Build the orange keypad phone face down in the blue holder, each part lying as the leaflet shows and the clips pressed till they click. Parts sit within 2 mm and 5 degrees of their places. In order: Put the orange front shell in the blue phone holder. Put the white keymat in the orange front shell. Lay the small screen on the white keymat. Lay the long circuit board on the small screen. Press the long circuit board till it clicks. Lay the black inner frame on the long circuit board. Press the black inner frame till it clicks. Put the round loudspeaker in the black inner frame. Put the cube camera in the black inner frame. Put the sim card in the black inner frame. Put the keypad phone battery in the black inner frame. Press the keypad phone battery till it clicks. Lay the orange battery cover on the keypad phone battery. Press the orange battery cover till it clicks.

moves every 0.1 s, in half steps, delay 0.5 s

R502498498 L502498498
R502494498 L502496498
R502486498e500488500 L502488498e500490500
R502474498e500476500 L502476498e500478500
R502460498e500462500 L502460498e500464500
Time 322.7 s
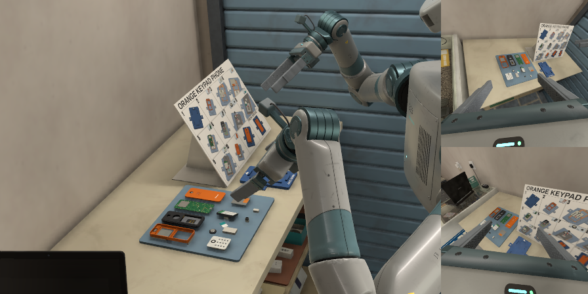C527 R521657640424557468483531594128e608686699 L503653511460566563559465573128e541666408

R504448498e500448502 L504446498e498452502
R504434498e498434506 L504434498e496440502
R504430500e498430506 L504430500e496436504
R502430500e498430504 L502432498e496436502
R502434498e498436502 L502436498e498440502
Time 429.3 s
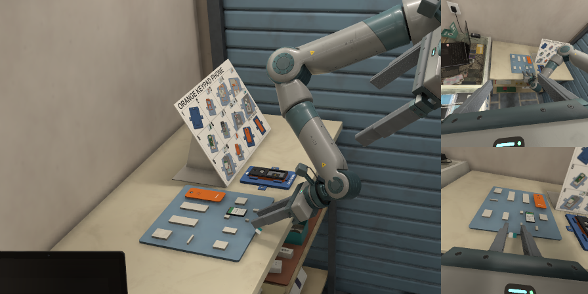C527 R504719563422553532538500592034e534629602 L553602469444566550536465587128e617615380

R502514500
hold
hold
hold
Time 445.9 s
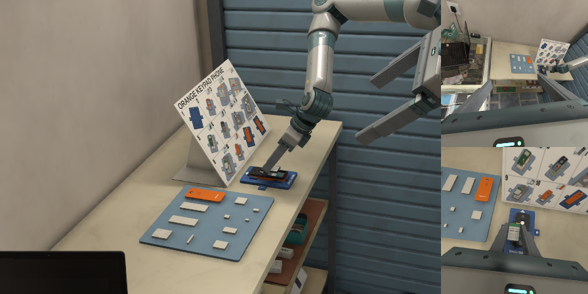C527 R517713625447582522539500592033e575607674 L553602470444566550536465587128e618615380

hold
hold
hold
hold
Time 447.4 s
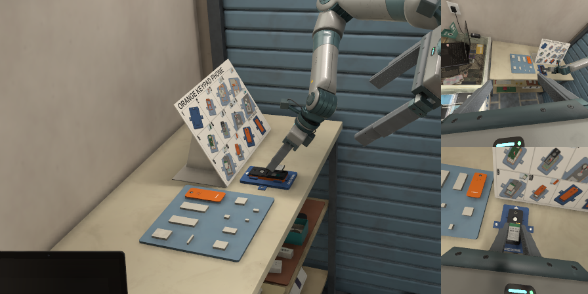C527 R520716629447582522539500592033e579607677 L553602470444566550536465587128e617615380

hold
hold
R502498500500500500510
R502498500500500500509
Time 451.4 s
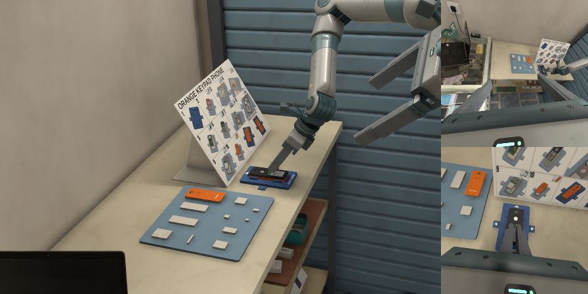C527 R520716629448582523540500592008e577608675 L552602470444567550536465587128e617615380

R404504388
R391504416500500498500e414514410
R380504449e431504425
R372504497498498498500e456492452
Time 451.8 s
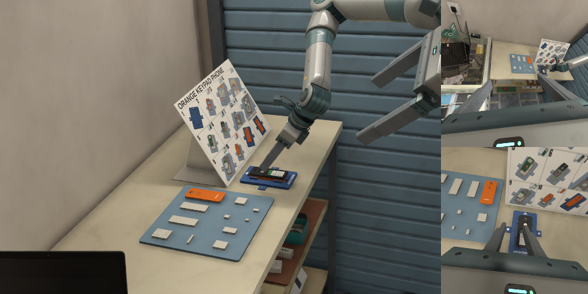C527 R513709618448582522539500592059e573607673 L553602470444566550536465587128e618615380

R373506535
R378514551
R386524549
R407528528
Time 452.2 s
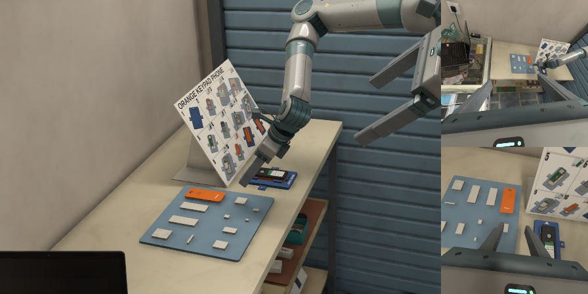C527 R500710604449583522539500592059e557611659 L552602469444566550536465587128e617615380

R431528511
R460520500
hold
hold
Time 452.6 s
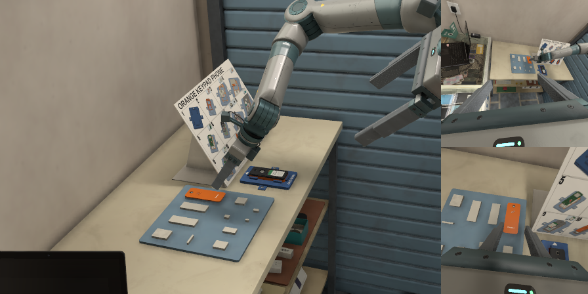C527 R478712606450584521539500592059e552610653 L553602469444566550536465587128e617615380

R502498500500500500500
hold
R502498500
hold
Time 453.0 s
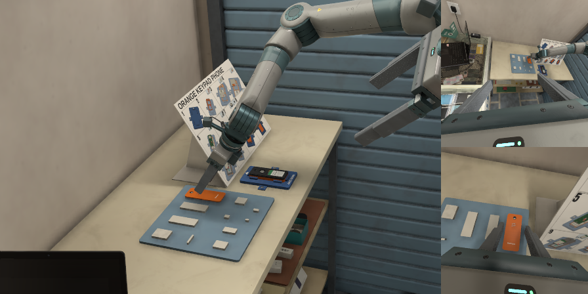C527 R467716608450584521538500592059e548612648 L552602469444566550536465587128e618615380

hold
hold
hold
hold
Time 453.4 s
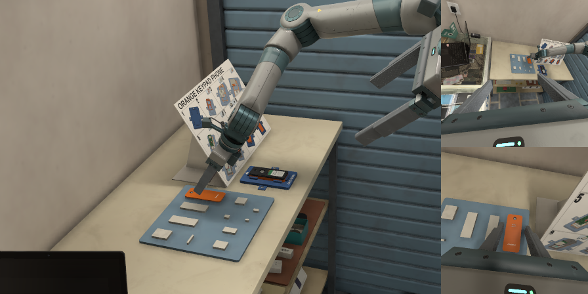C527 R467717608450584521538500592059e548612647 L553602470444566550536465587128e618615380

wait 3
R502506500
R500516500
R500522498
R500524498
R502522498
R502520500
hold
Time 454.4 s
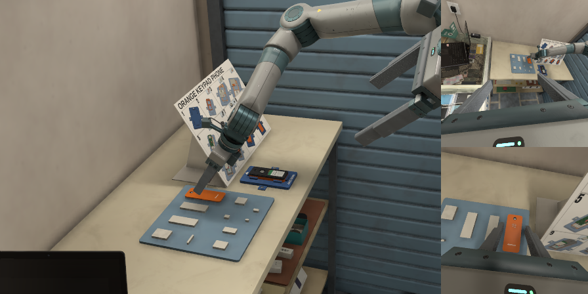C527 R466717608450584521538500592059e548613647 L553602470444566550536465587128e618615380

hold
hold
hold
R502500500500500500487
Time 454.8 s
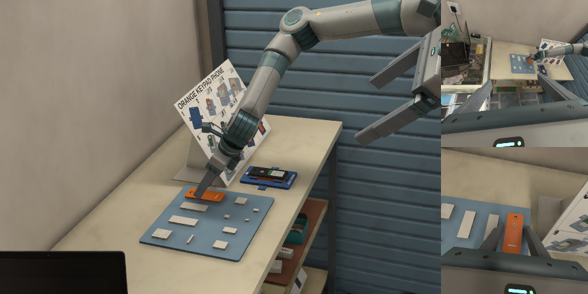C527 R466721608450584521538500592059e547615646 L552602470444566550536465587128e618615380

hold
hold
R504498498500500500494
hold
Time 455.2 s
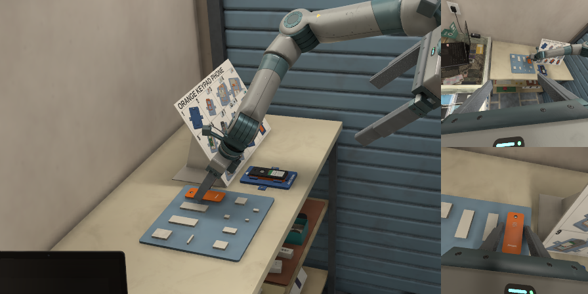C527 R466723608450584521538500592059e547616645 L553602470444566550536465587128e618615380

hold
R502498500
hold
hold
R502484500
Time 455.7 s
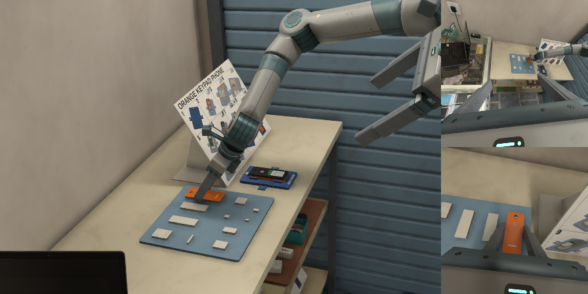C527 R466723608450584521538500592049e547616645 L553602470444566550536465587128e618615380

R504466500
R510438498
R526424495
R563434486
R601460482e523480535
R629482483e530488541
R640494496
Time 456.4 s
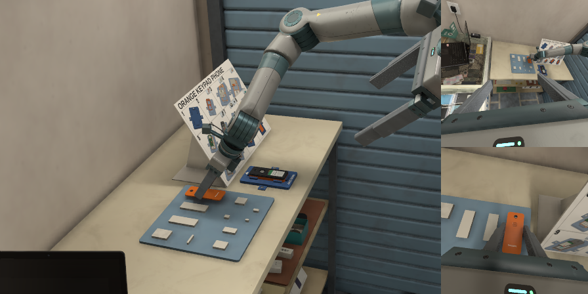C527 R466720608450584521538500592049e547615645 L552602470444566550536465587128e618615380

R637498525
R628498555
R611500588500502500500
R594502608
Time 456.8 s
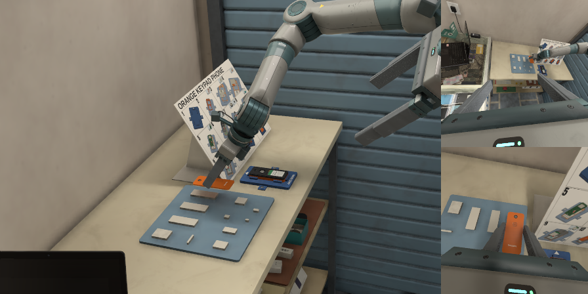C527 R476711606450584521538500592049e551610651 L553602470444566550536465587128e618615380

R586508610
R580514599
R573518575
R558518550
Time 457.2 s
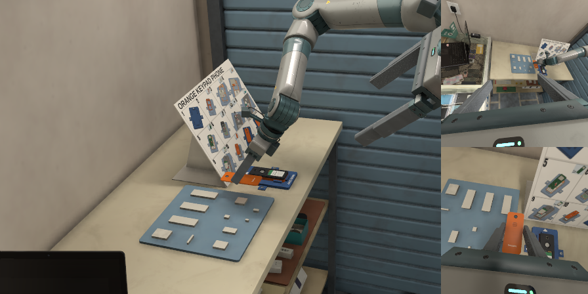C527 R496711610450584521538500592049e558609660 L553602469444566550536465586128e617615380

R539512526
hold
hold
hold
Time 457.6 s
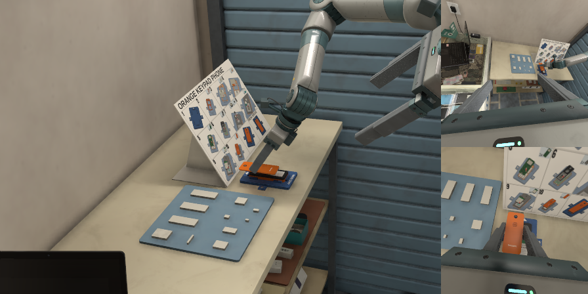C527 R509713627450584521539500592049e573607673 L553602470444566550536465587128e617615380

hold
hold
hold
hold
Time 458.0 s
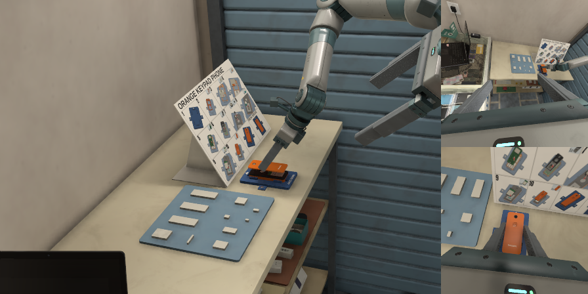C527 R515715631450584521539500592049e579606677 L553602470444566550536465587128e617615380

R502498500
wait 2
R502506500
R502514500
R500520500
R500520500
R500518500
R502516500
R504512500
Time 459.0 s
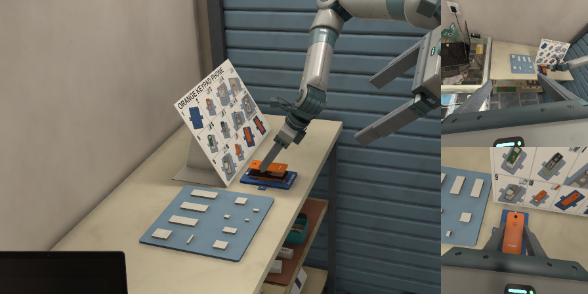C527 R515715631450584521539500592049e579606677 L553602470444566550536465587128e617615380

hold
hold
hold
R502500500500500500510
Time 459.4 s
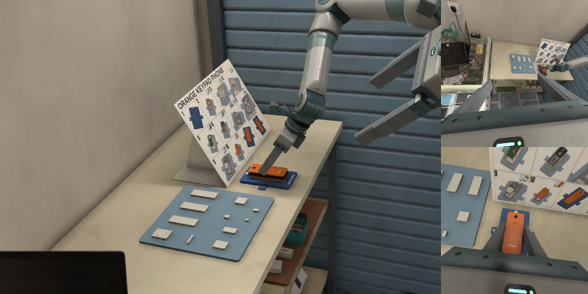C527 R515719632450584521539500592049e577607676 L552602470444566550536465587128e617615380

R502500500500500500509
hold
hold
R502494498
R502488498
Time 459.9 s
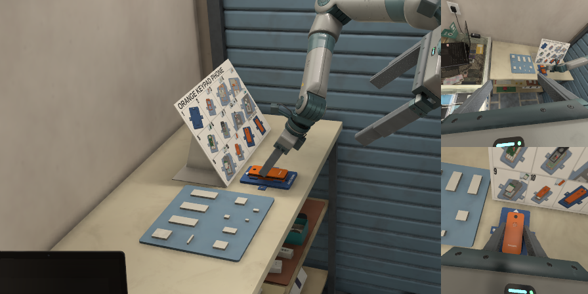C527 R515720632450584521539500592049e577608675 L553602470444566550536465587128e617615380

R502480498
hold
hold
hold
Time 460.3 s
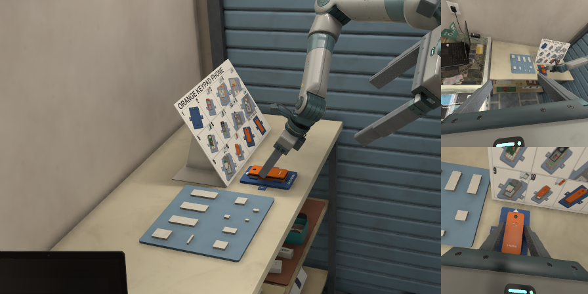C527 R515720632450584521539500592058e577608675 L552602470444566550536465587128e617615380

hold
R502496500
hold
hold
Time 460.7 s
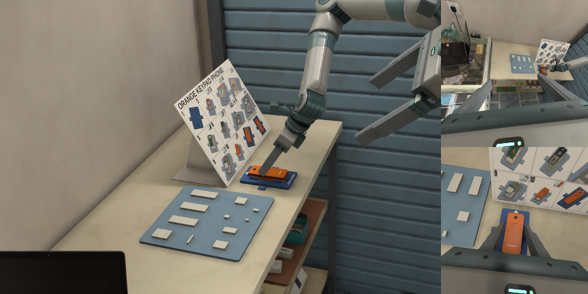C527 R515719632450584521539500592058e577607676 L553602470444566550536465587128e617615380

hold
R504498498500500500460
R504498498500500500460
R504498498500500500460
R502498498500500500489
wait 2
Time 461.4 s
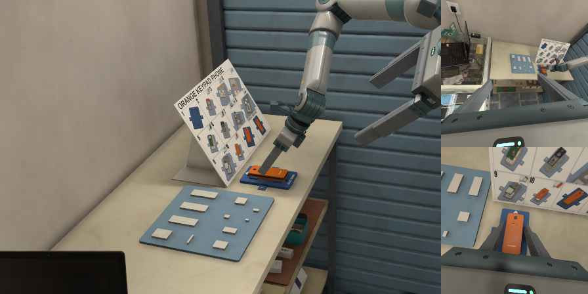C527 R515718632450584521539500592058e578607676 L553602470444566550536465587128e617615380

hold
R502502500
R502508500
R504514500e484502489
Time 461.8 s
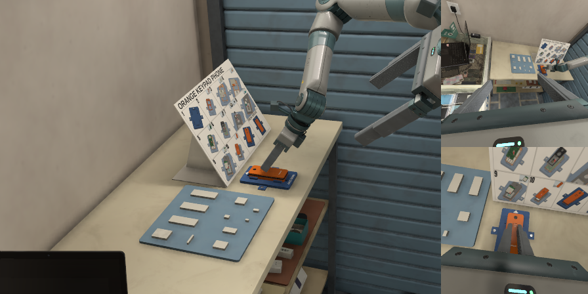C527 R515718631450584521539500592014e578607676 L553602470444566550536465587128e617615380

R504516498e481506485
R502516498e482506487
R502520498e486510489
R502522500
R502520500
hold
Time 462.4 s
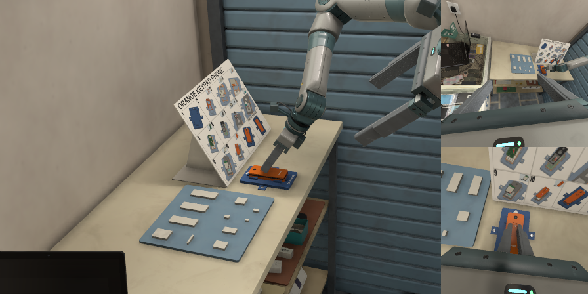C527 R515719632450584521539500592014e577607676 L553602470444566550536465587128e617615380

hold
hold
R502504500
R504488500
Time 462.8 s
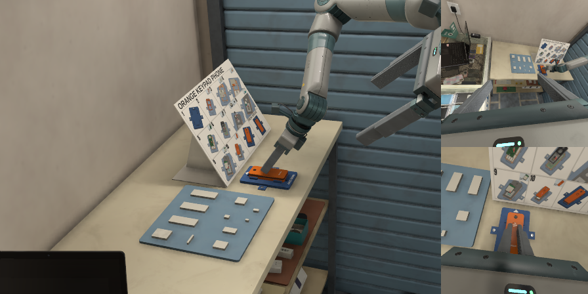C527 R515720631449583522539500592014e576608675 L553602469444566550536465587128e617615380

R508464496
R518436493
R539412484
R559402478500500500540
R571404471500500500540
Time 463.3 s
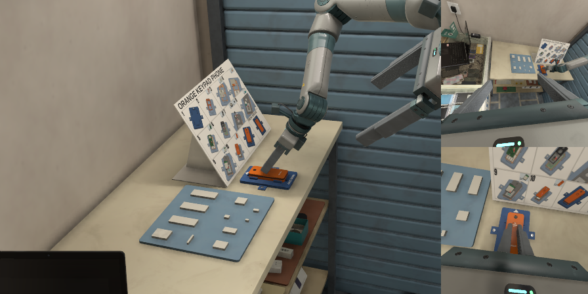C527 R515720631449583522539500592014e576608675 L553602469444566550536465586128e617615380

R575410469500500500540
R563426472500500500540
R549444480502500500540
R533466487502500500534
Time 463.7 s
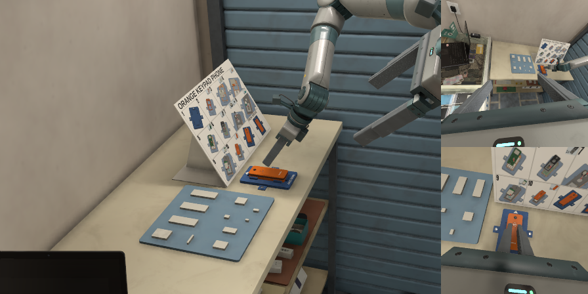C527 R518711630450584521539500592015e580605678 L552602470444566550536465587128e617615380

R518482493
hold
hold
hold
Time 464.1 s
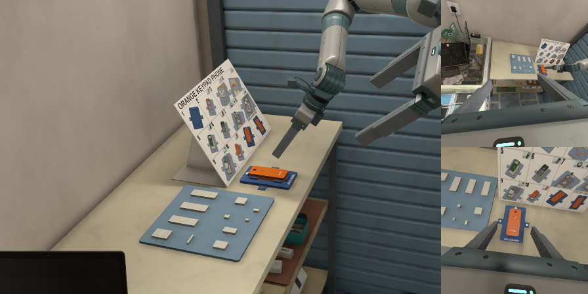C527 R528698626450584521539501592107e587601682 L553602470444566550536465587128e617615380

hold
hold
hold
hold
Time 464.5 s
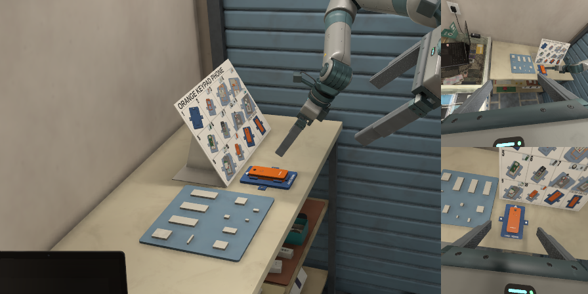C527 R531695625450584521539500592128e588600682 L553602470444566550536465587128e617615380

hold
hold
hold
hold
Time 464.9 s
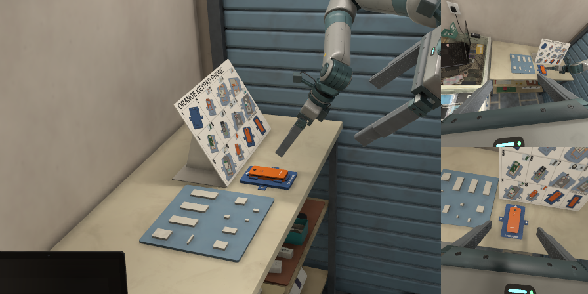C527 R531695625450584521539500592128e588600682 L552602470444566550536465587128e617615380

hold
hold
hold
hold
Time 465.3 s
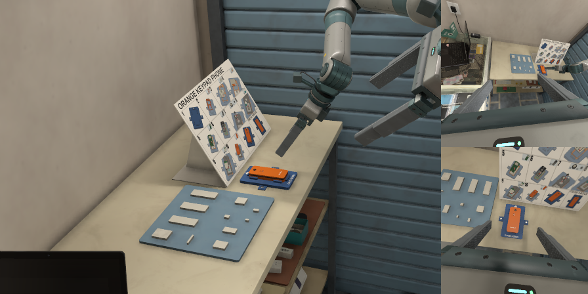C527 R531695625450584521539500592128e588600682 L553602470444566550536465587128e617615380

done
